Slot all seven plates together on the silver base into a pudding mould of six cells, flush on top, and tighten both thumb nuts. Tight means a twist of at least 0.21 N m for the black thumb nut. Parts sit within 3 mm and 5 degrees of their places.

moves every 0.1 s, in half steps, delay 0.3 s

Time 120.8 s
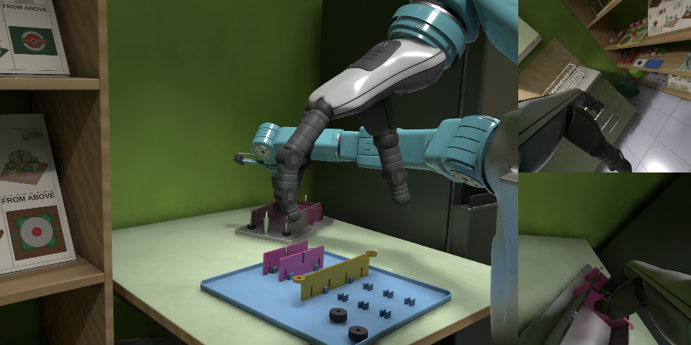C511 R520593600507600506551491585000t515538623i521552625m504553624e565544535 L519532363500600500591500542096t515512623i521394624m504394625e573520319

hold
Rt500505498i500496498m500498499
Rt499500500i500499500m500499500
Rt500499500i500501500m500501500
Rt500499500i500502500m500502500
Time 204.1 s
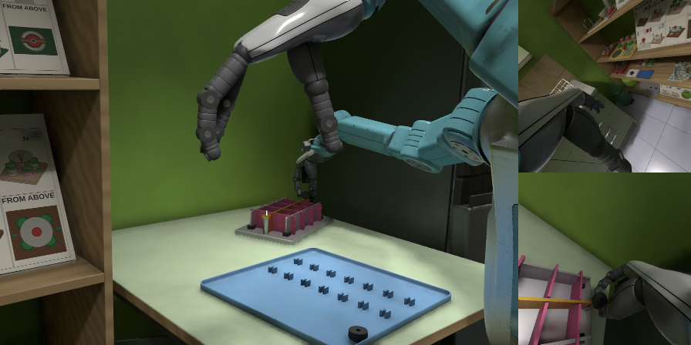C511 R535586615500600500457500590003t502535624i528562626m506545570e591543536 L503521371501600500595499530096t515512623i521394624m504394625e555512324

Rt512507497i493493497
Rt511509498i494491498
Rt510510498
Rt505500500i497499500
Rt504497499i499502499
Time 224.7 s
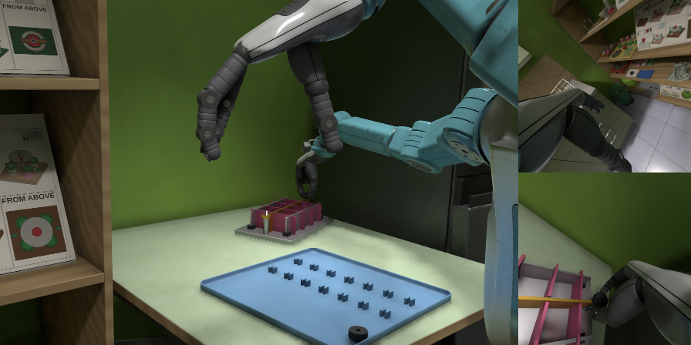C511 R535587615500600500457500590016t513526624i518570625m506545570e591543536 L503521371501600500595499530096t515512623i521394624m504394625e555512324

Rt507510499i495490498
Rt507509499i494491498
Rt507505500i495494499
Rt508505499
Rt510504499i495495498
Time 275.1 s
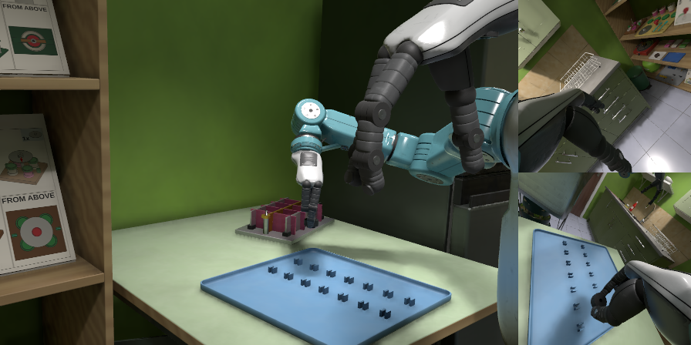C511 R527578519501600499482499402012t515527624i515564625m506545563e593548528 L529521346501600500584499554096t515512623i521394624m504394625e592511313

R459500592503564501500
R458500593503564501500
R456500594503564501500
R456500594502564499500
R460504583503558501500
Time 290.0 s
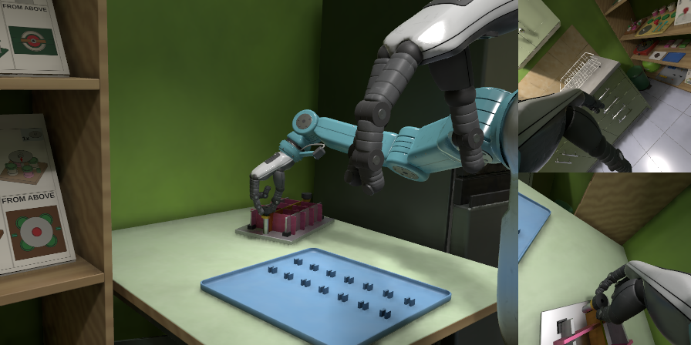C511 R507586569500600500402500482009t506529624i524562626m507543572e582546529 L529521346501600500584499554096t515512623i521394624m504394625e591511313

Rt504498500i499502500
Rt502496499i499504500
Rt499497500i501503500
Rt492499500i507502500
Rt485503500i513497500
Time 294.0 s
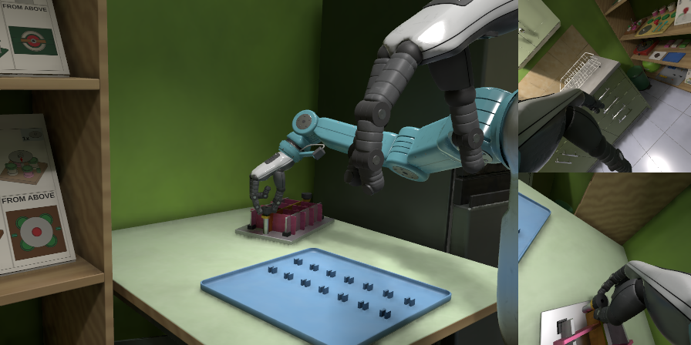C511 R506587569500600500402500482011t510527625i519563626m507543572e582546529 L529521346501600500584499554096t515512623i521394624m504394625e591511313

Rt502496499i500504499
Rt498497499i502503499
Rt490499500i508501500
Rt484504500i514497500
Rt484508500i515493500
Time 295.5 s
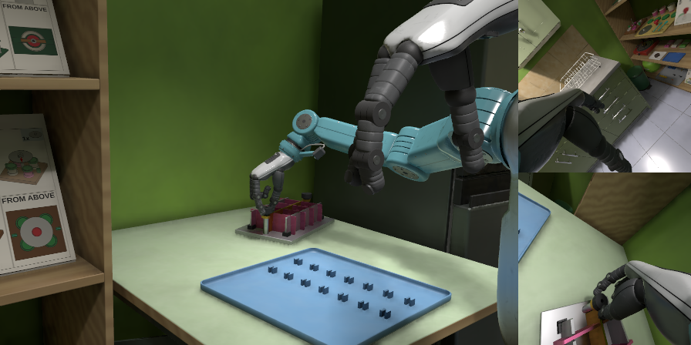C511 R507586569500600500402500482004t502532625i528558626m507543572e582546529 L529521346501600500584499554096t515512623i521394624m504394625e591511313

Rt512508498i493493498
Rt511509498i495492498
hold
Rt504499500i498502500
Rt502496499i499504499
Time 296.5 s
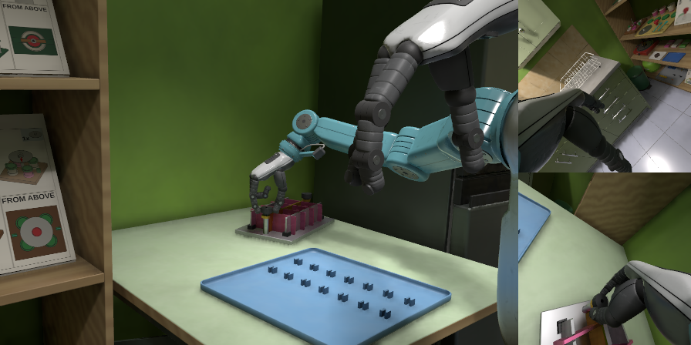C511 R507586569500600500402500482016t517524624i515567625m507543572e582546529 L529521346501600500584499554096t515512623i521394624m504394625e591511313

Rt496509500i504492500
Rt504510500i497491499
Rt508510499i494490497
Rt509506500i495493498
Ri495494498
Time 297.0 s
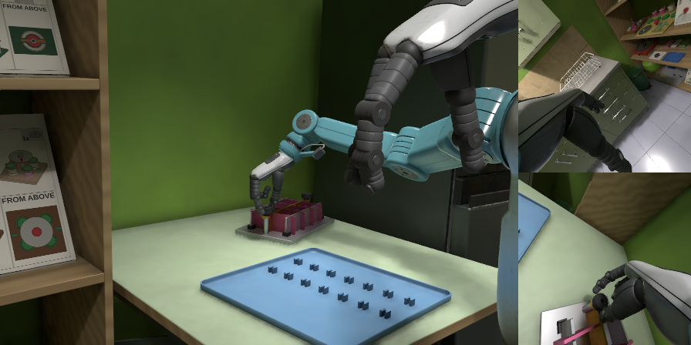C511 R507586569500600500402500482004t499532625i531559626m507543572e582546529 L529521346501600500584499554096t515512623i521394624m504394625e591511313

Rt509505499i495495498
Rt510505498i494495497
Rt512505498i494495497
R500500500t512506498i493494497
Rt512507498i493493497
Rt511509498i494492498
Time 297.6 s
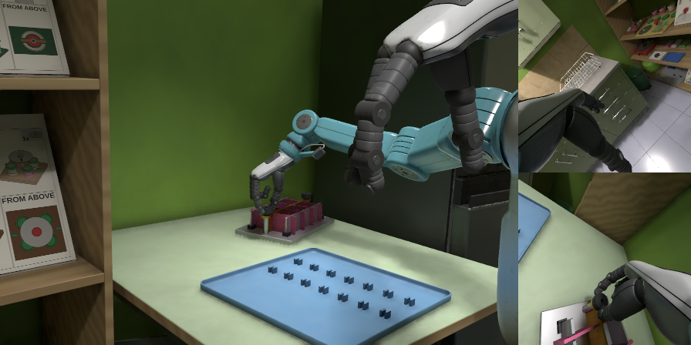C511 R507587569500600500402500482006t503531625i526560626m507543572e582546529 L529521346501600500584499554096t515512623i521394624m504394625e591511313

Rt510510498
Rt505500500i497501500
Rt503497500i499503500
Rt501496500i499504500
Rt496497500i503503500
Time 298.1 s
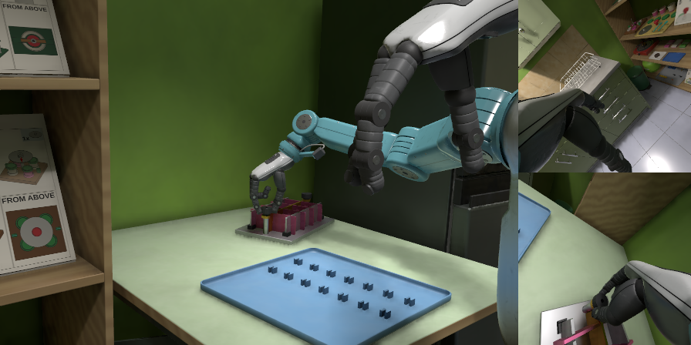C511 R507587569500600500402500482012t514527625i516564626m507543572e582546529 L529521346501600500584499554096t515512623i521394624m504394625e591511313

Rt489500500i509500500
Rt484505500i515495500
Rt485508499i514493499
Rt492509499i507492499
Rt501509500i499491499
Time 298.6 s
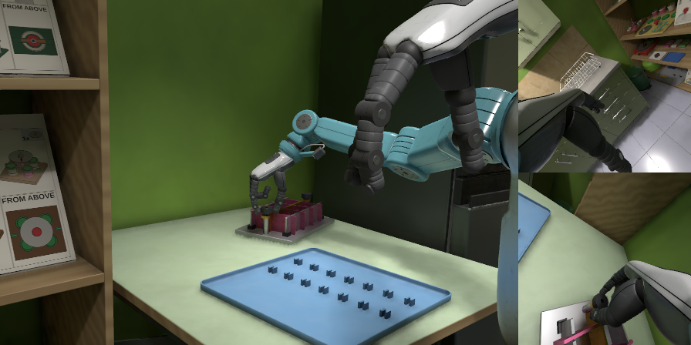C511 R507586569500600500402500482017t512523625i519568626m507543572e582546529 L529521346501600500584499554096t515512623i521394624m504394625e591511313

Rt507510500i494490498
Rt509507500
Rt509506500
Rt509505499i495494498
Rt510505499i494495498
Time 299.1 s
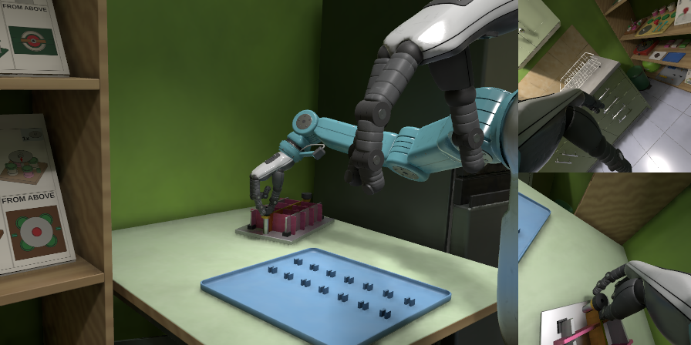C511 R507586569500600500402500482003t499533625i530558626m507543572e582546529 L529521346501600500584499554096t515512623i521394624m504394625e591511313

Rt511505498i493495497
Rt512506498i493494497
Rt512507498i493493497
Rt512508498i494492497
Rt510510498
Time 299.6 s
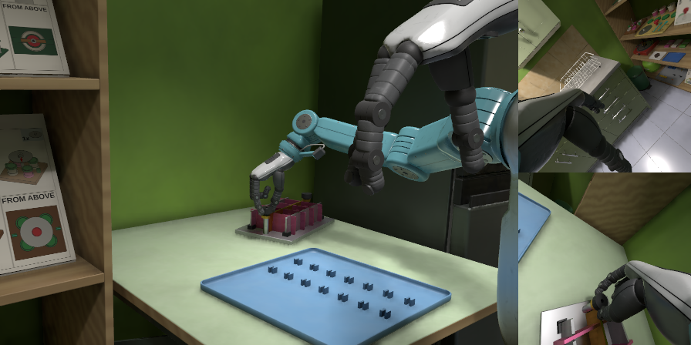C511 R507586569500600500402500482006t503531625i526560626m507543572e582546529 L529521346501600500584499554096t515512623i521394624m504394625e591511313

Rt506501500i497500500
Rt504498500i499502500
Rt502496500i499504500
Rt499497500i501503500
Rt492499500i507502500
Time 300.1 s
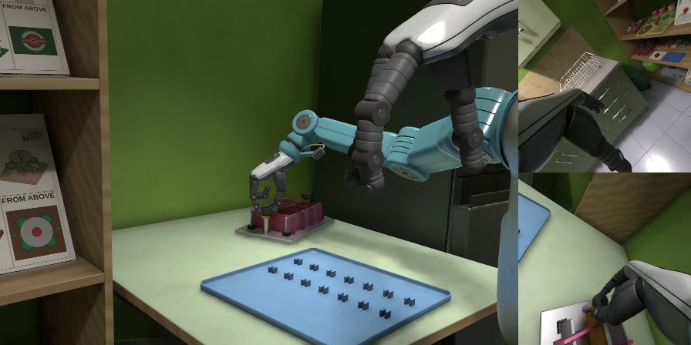C511 R506587569500600500402500482012t514527625i516564626m507543572e582546529 L529521346501600500584499554096t515512623i521394624m504394625e591511313

Rt485503500i513497500
Rt484507500i515493500
Rt489508499i510492499
Rt498509499i502492499
Rt505510499i496491498
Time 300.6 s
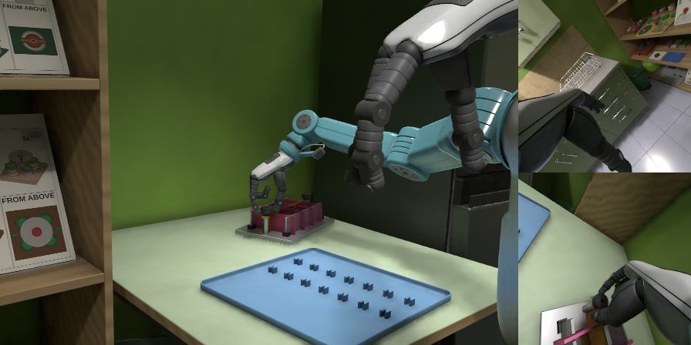C511 R507586569500600500402500482017t509524625i522567626m507543572e582546529 L529521346501600500584499554096t515512623i521394624m504394625e591511313

Rt508510499i494490498
Rt508506500i495493498
Rt508505500i495494498
Rt509505499i495495497
Rt510505499i494495498
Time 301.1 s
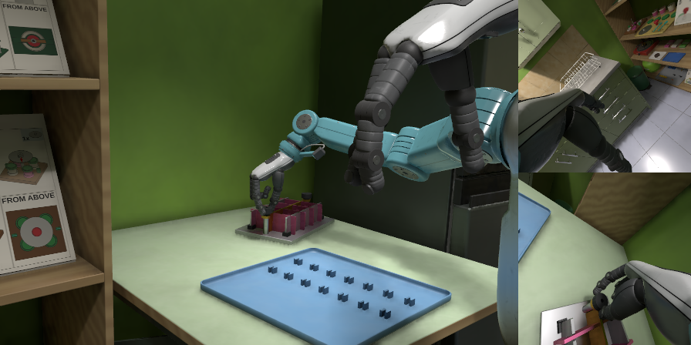C511 R507587569500600500402500482003t500533624i530558625m507543572e582546529 L529521346501600500584499554096t515512623i521394624m504394625e591511313

Rt512505498i493495497
Rt513506498i493494497
Rt512508498i493493497
Rt511509498i495492498
hold
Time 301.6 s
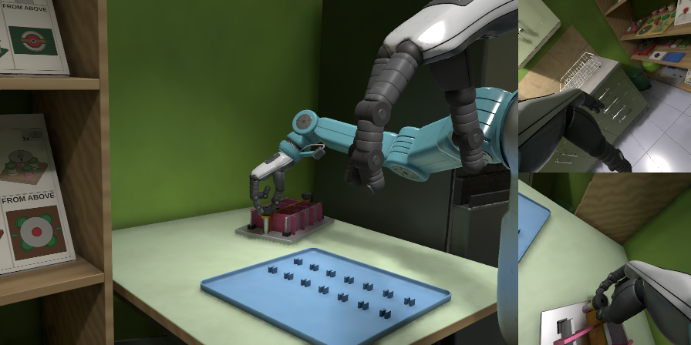C511 R507587569500600500402500482009t506529625i523562626m507543572e582546529 L529521346501600500584499554096t515512623i521394624m504394625e591511313

Rt504499500i498501500
Rt503496500i499504500
Rt501496500
Rt495497500i504503500
Rt487501500i511499500
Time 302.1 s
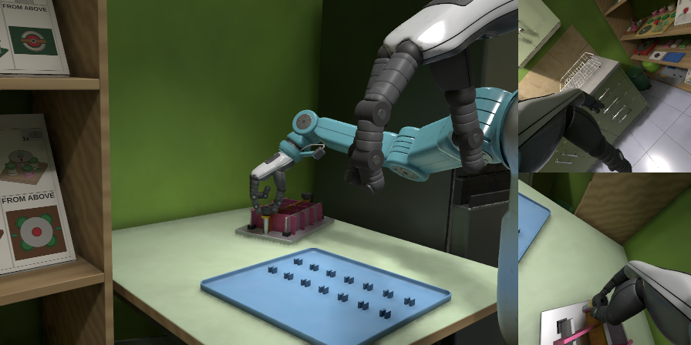C511 R507586569500600500402500482013t516526625i515565626m507543572e582546529 L529521346501600500584499554096t515512623i521394624m504394625e591511313

Rt483506500i515495500
Rt486508499i513492499
Rt495509499i506492499
Rt503510499i498491498
Rt508510499i494490498
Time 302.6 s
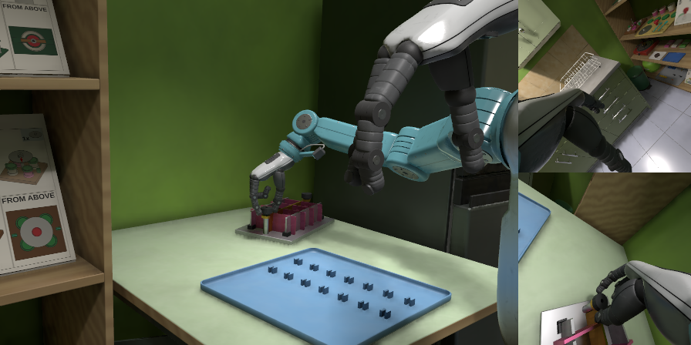C511 R507586569500600500402500482013t502526625i528565626m507543572e582546529 L529521346501600500584499554096t515512623i521394624m504394625e591511313

Rt509506500
Ri495494499
Rt509505500i495494498
Rt510505499i494495497
R500502500t511505498i493495497
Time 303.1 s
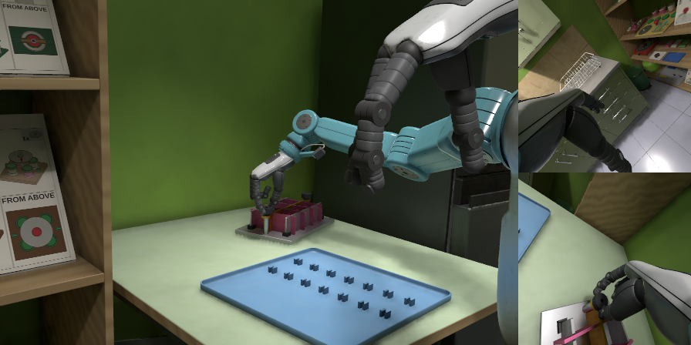C511 R507586569500600500402500482003t501533624i529558626m507543572e582546529 L529521346501600500584499554096t515512623i521394624m504394625e591511313

Rt512506498i493494497
Rt512507498i493493498
Rt511509498i494492498
Rt510510498
Rt506500500i498500500
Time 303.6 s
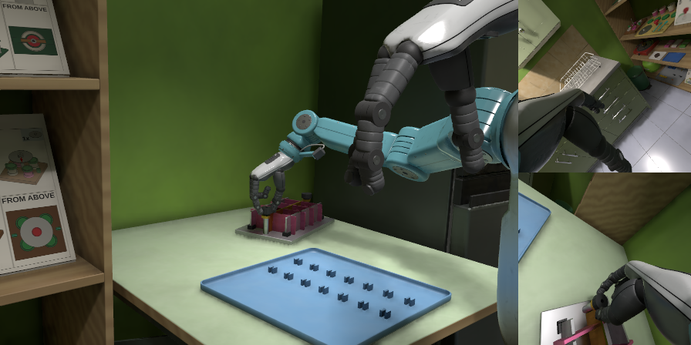C511 R506587569500600500402500482010t507528624i521562626m507543572e582546529 L529521346501600500584499554096t515512623i521394624m504394625e591511313

Rt504497500i499503500
Rt502496500i499504500
Rt498497499i502503499
Rt490499500i508501500
Rt484504500i514497500
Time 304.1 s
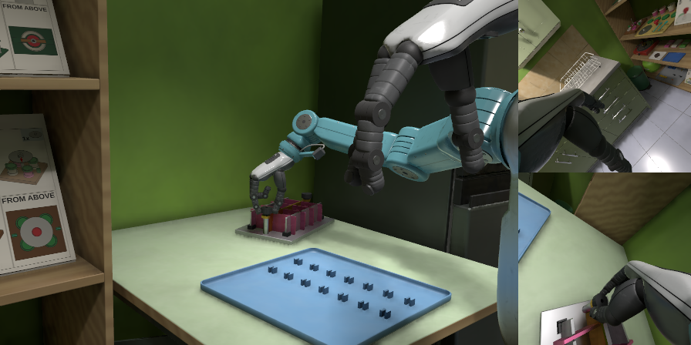C511 R507587569500600500402500482015t517525625i515566626m507543572e582546529 L529521346501600500584499554096t515512623i521394624m504394625e591511313

Rt484508500i515493500
Rt491509499i509492499
Rt500509500i501491499
Rt506510499i495490498
Rt508509500i494490498
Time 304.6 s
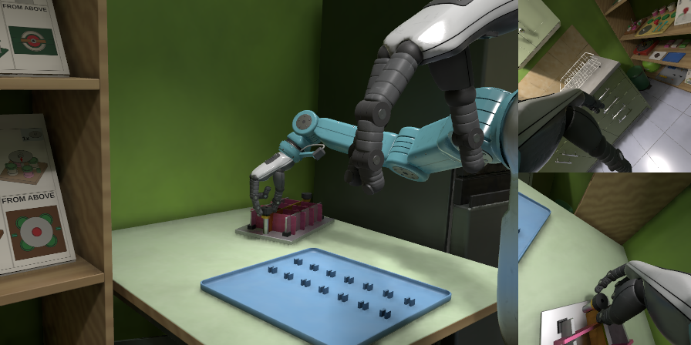C511 R507587569500600500402500482011t500528625i531563626m507543572e582546529 L529521346501600500584499554096t515512623i521394624m504394625e591511313

Rt508506500i495494498
Rt509505500i495494498
Rt509505499i494495498
Rt511505498i494495497
Rt512505498i493495497
Rt512507498i493494497
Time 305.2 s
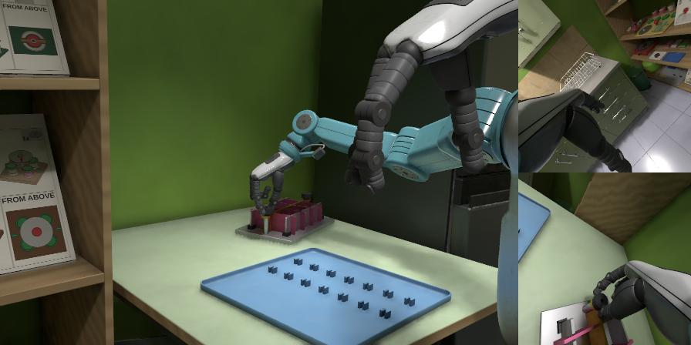C511 R507587569500600500402500482003t501532625i529558626m507543572e582546529 L529521346501600500584499554096t515512623i521394624m504394625e591511313

Rt512508498i493493497
Rt510509498i495492498
Rt508510498
Rt504499500i498502500
Rt503496500i499504500
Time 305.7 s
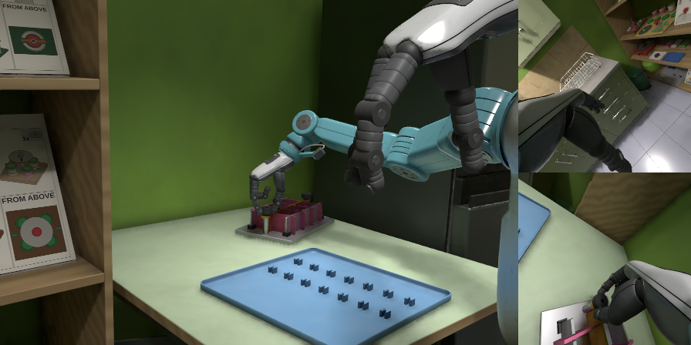C511 R507587569500600500402500482011t509527625i520563626m507543572e582546529 L529521346501600500584499554096t515512623i521394624m504394625e591511313

Rt500496500
Rt494498500i506502500
Rt486502500i512498500
Rt483506500i515494500
Rt488508499i511492499
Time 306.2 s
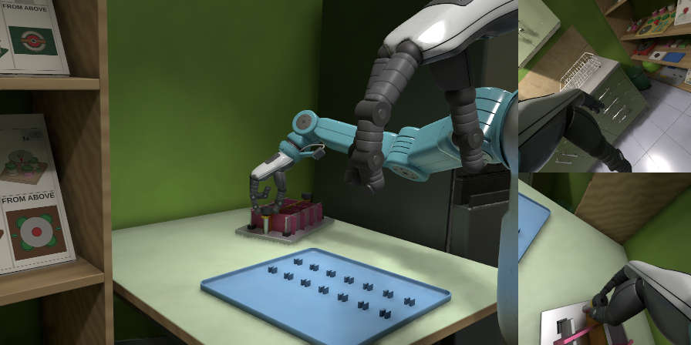C511 R507587569500600500402500482015t517525625i515567626m507543572e582546529 L529521346501600500584499554096t515512623i521394624m504394625e591511313

Rt496509499i504492499
Rt504510499i497491498
Rt508510499i494490498
Rt509506500i495493498
Ri495494498
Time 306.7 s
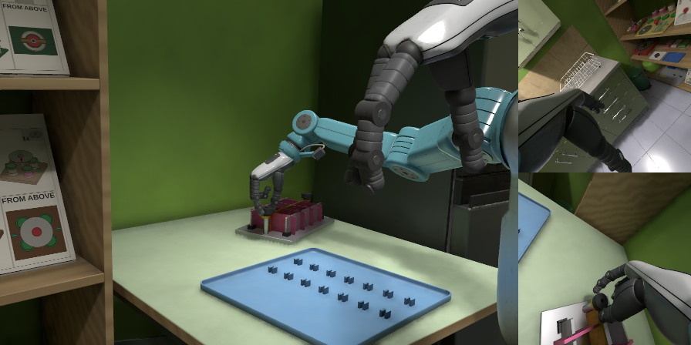C511 R507587569500600500402500482006t499530624i531560625m507543572e582546529 L529521346501600500584499554096t515512623i521394624m504394625e591511313

Rt509505500i495494498
Rt510505499i494495498
Rt511505498i493495497
Rt513506498i493494497
Rt512507498i493493497
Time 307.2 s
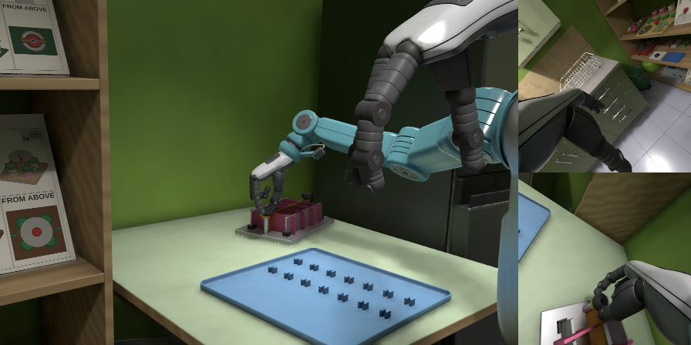C511 R507587569500600500402500482004t502532625i527559626m507543572e582546529 L529521346501600500584499554096t515512623i521394624m504394625e591511313

Rt511509498i494492498
Rt509510498
Rt505500500i498501500
Rt503497500i499503500
Rt502496499i500504499
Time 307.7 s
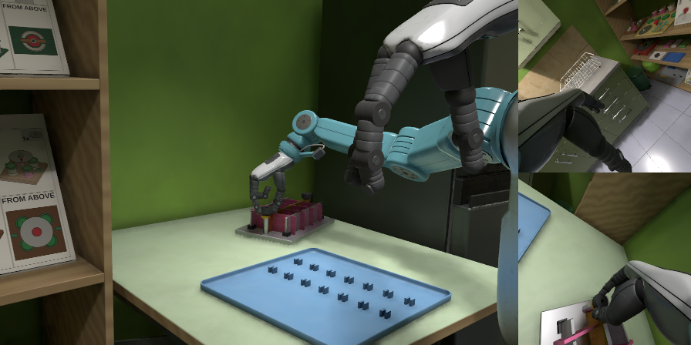C511 R507587569500600500402500482012t513527625i516564626m507543572e582546529 L529521346501600500584499554096t515512623i521394624m504394625e591511313

Rt496497499i503503499
Rt489500500i510500500
Rt484505500i515496500
Rt485508500i514493500
Rt492509500i507492500
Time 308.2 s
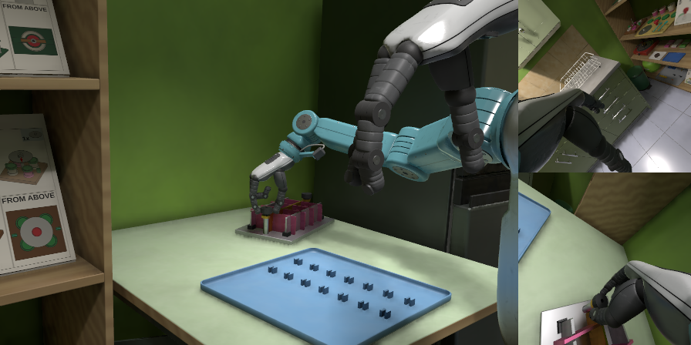C511 R507587569500600500402500482017t515523624i517568625m507543572e582546529 L529521346501600500584499554096t515512623i521394624m504394625e591511313

Rt501509500i499491499
Rt507510499i494490498
Rt509507500i494492498
hold
Rt509505500i496494498
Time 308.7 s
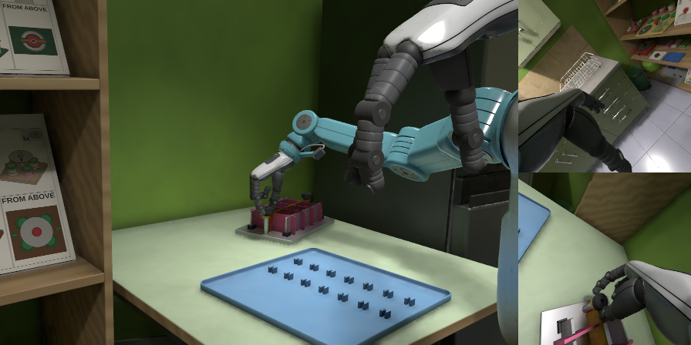C511 R507587569500600500402500482003t500533625i530558625m507543572e582546529 L529521346501600500584499554096t515512623i521394624m504394625e591511313

Rt510505499i495495498
Rt511505498i493495497
Rt512505498i492495497
Rt512507498i493494497
R500500500t512508498i494492498
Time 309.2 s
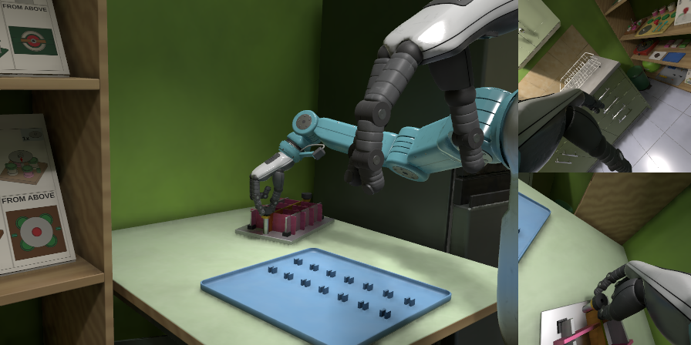C511 R507587569500600500402500482006t503531625i527560626m507543572e582546529 L529521346501600500584499554096t515512623i521394624m504394625e591511313

Rt510510498
Rt506500500i497500500
Rt503498500i498502500
Rt503496499i499504499
Rt499497499i501504499
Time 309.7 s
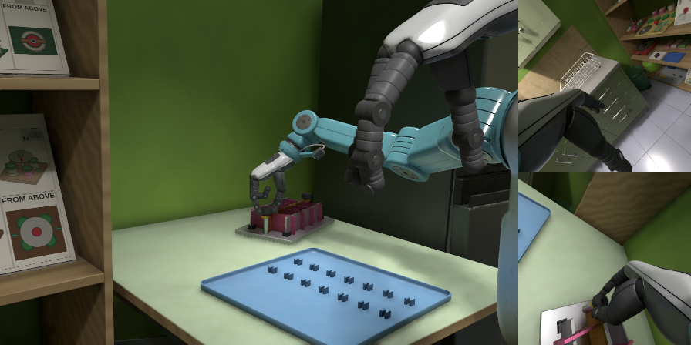C511 R506587569500600500402500482012t514527625i516564626m507543572e582546529 L529521346501600500584499554096t515512623i521394624m504394625e591511313

Rt492499500i507502500
Rt485503500i513497500
Rt484507500i515493500
Rt489508500i510492500
Rt498509500i502492499
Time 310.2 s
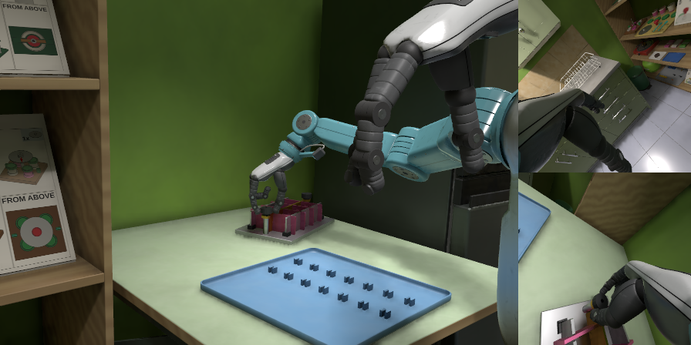C511 R507587569500600500402500482018t512523625i519568626m507543572e582546529 L529521346501600500584499554096t515512623i521394624m504394625e591511313

Rt505510499i496490498
Rt508510499i494490497
Rt508506500i495493499
Rt508505500i495494498
Rt509505499i494495498
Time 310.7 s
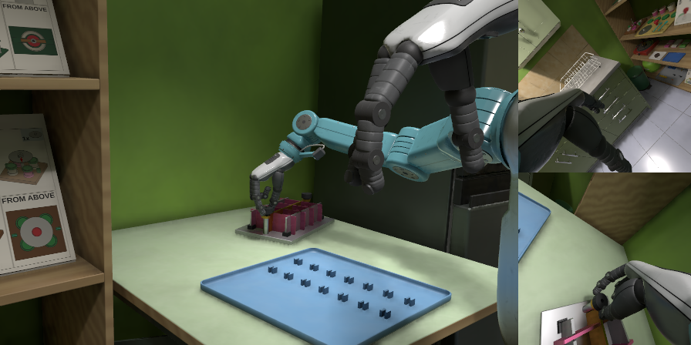C511 R507587569500600500402500482002t500533624i530557625m507543572e582546529 L529521346501600500584499554096t515512623i521394624m504394625e591511313

Rt511505499i494495497
Rt512505498i494495497
Rt512507498i493494497
Rt512508498i493493498
Rt511509498
Ri497491498
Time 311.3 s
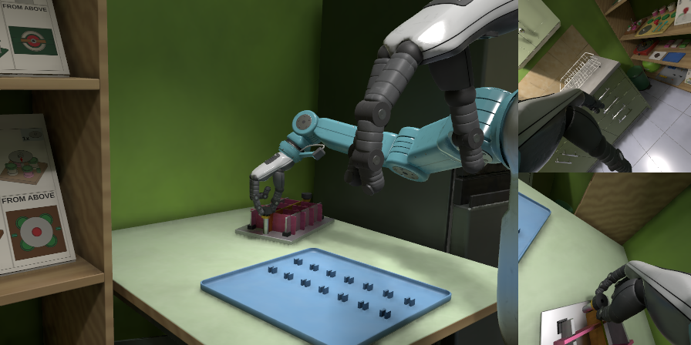C511 R506587569500600500402500482008t505529625i524561626m507543572e582546529 L529521346501600500584499554096t515512623i521394624m504394625e591511313

Rt504499500i498501500
Rt503496499i499504499
Rt501496499i499504499
Rt495498500i504503500
Rt488501500i511499500
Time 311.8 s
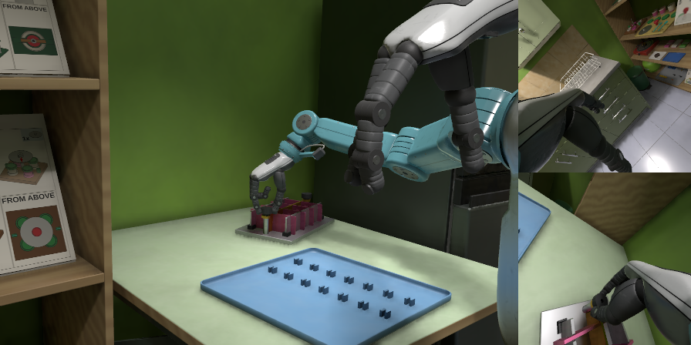C511 R506587569500600500402500482012t515526625i515564626m507543572e582546529 L529521346501600500584499554096t515512623i521394624m504394625e591511313

Rt483506500i515495500
Rt485508500i513492500
Rt494509500i506492500
Rt503510500i498491499
Rt508511499i494490497
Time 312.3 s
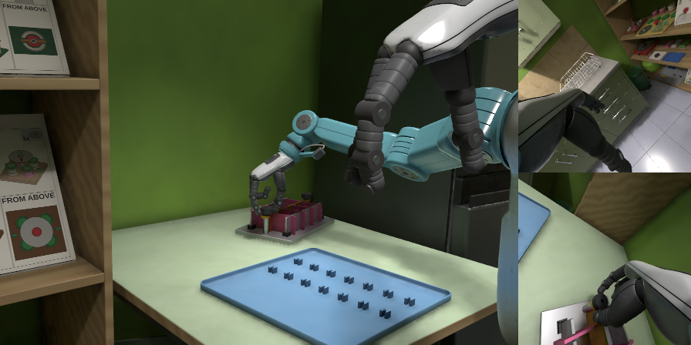C511 R507587569500600500402500482016t509524625i522567626m507543572e582546529 L529521346501600500584499554096t515512623i521394624m504394625e591511313

Rt509506500
Ri495494498
Rt509505499i495494498
Rt510505499i494495498
Rt511505498i493495497
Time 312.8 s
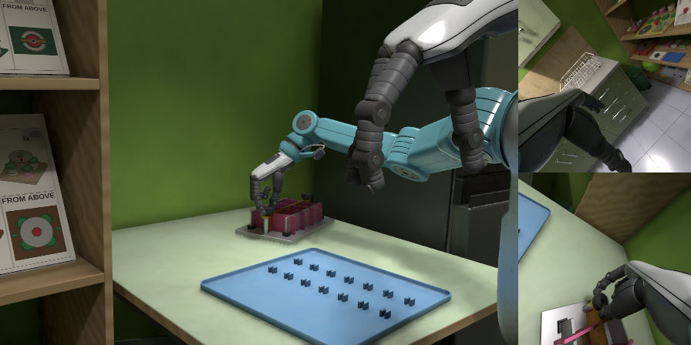C511 R507587569500600500402500482002t501533625i529558625m507543572e582546529 L529521346501600500584499554096t515512623i521394624m504394625e591511313

Rt512506498i493495497
Rt512507498i493493497
Rt512509498i494492498
Rt510510498
Rt506500500i498500500
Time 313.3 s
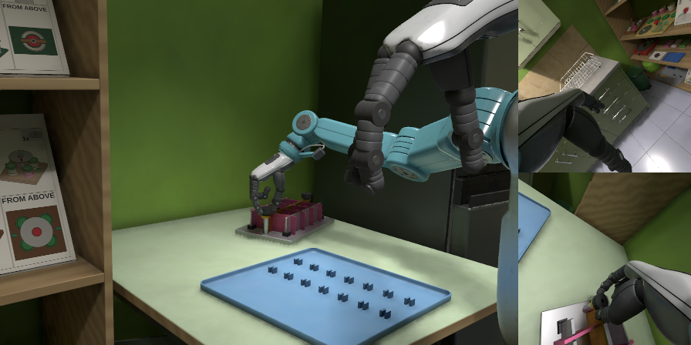C511 R506587569500600500402500482010t507528625i521562626m507543572e582546529 L529521346501600500584499554096t515512623i521394624m504394625e591511313

Rt503498500i499503500
Rt502496500i499504500
Rt498497499i502503499
Rt490499499i508501499
Rt484504500i514497500
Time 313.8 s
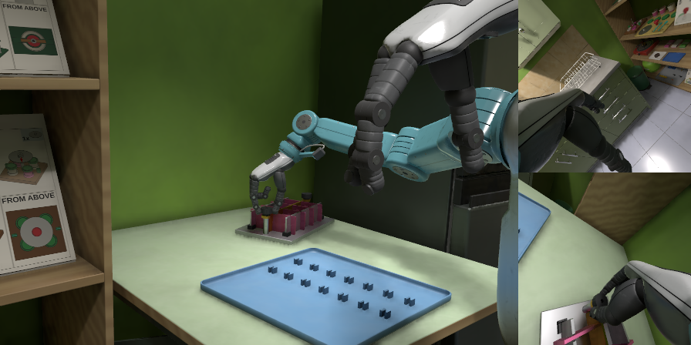C511 R506587569500600500402500482014t516526625i515565626m507543572e582546529 L529521346501600500584499554096t515512623i521394624m504394625e591511313

Rt484507500i515493500
Rt491509500i509492500
Rt500509500i501491499
Rt507510499i495490498
Rt508510499i494490498
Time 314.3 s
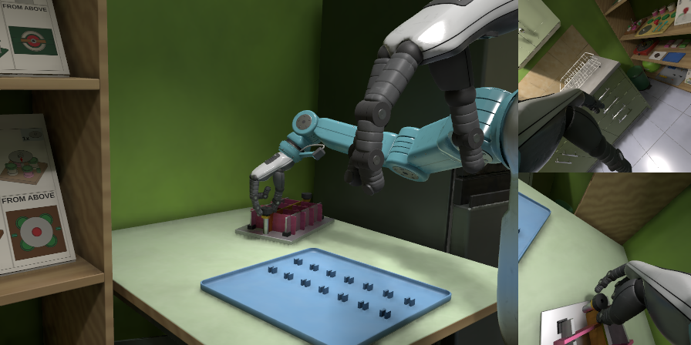C511 R506587569500600500402500482013t502526625i529565626m507543572e582546529 L529521346501600500584499554096t515512623i521394624m504394625e591511313

Rt508506500i495494499
Rt509505500i495494498
Rt510505499i494495497
Rt511505499i494495497
Rt512506498i493495497
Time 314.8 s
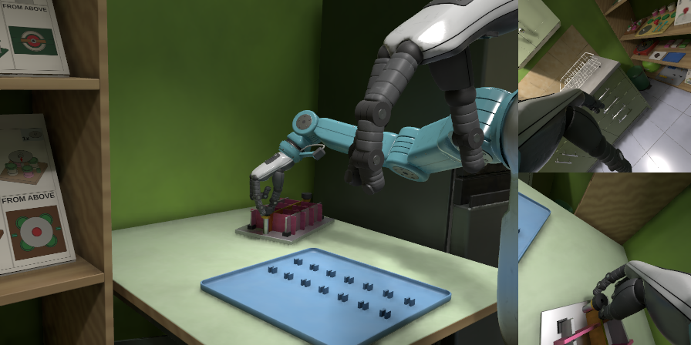C511 R507587569500600500402500482003t501532625i529558626m507543572e582546529 L529521346501600500584499554096t515512623i521394624m504394625e591511313

Rt512507498i493494497
Rt512508498i493493498
Rt511509498i495492498
hold
Rt504499500i498502500
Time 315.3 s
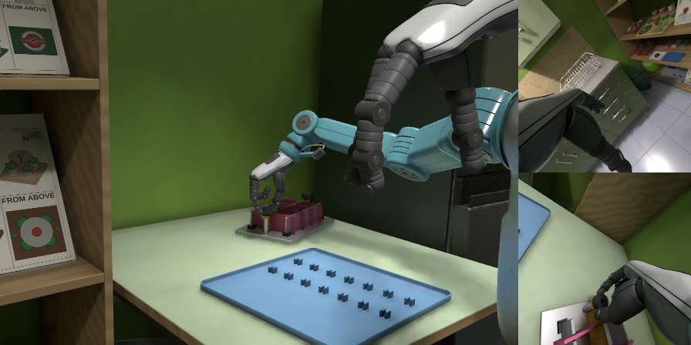C511 R506587569500600500402500482010t508528625i522562626m507543572e582546529 L529521346501600500584499554096t515512623i521394624m504394625e591511313

Rt503496499i499504499
Rt500496499
Rt493498500i505502500
Rt486502500i512499500
Rt483506500i515494500
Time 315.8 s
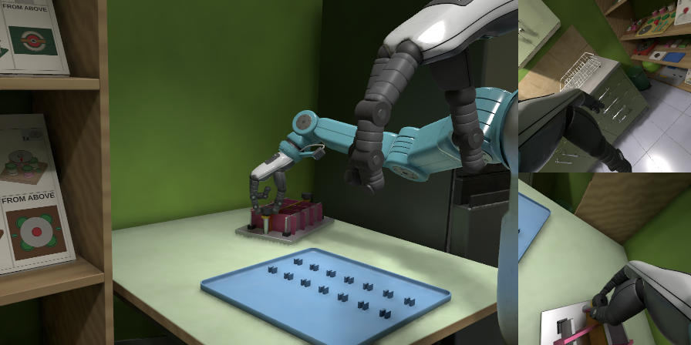C511 R506587569500600500402500482015t517525625i515566626m507543572e582546529 L529521346501600500584499554096t515512623i521394624m504394625e591511313

Rt488508500i512492500
Rt496509500i504492500
Rt504510500i497491499
Rt508510499i494490497
Rt509506500i495493498
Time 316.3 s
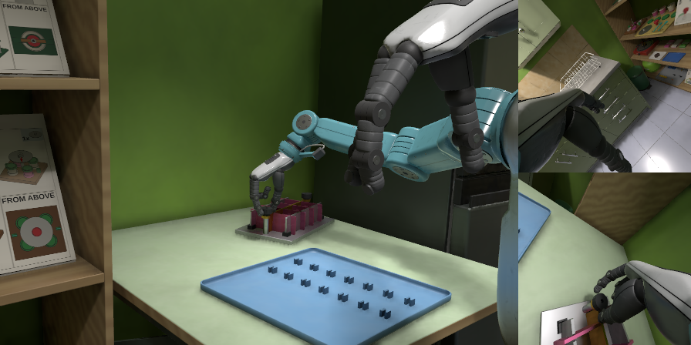C511 R507587569500600500402500482009t499529625i531562626m507543572e582546529 L529521346501600500584499554096t515512623i521394624m504394625e591511313

hold
Rt509505499i495495498
Rt510505499i494495498
Rt512505498i493495497
Rt512506498i492494497
Rt512507498i493493497
